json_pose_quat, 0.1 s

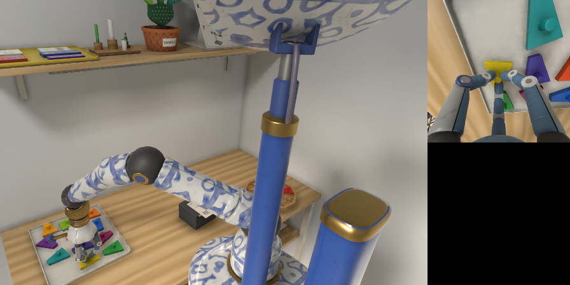R 497 354 34, -1 0 -100, 77 -63 -1, 11, tips 0 -15 147, 10 6 147, -12 7 147. Base. Camera -323 517 856, 68 -59 -44, -64 -77 5
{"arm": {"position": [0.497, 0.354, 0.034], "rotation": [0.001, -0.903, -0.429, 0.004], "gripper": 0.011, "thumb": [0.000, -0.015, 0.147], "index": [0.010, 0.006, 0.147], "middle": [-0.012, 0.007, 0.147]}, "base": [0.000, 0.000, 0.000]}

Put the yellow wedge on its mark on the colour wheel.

{"arm": {"position": [0.497, 0.354, 0.039], "gripper": 0.000, "thumb": [0.000, -0.011, 0.145], "index": [0.006, 0.003, 0.144], "middle": [-0.008, 0.005, 0.144]}}
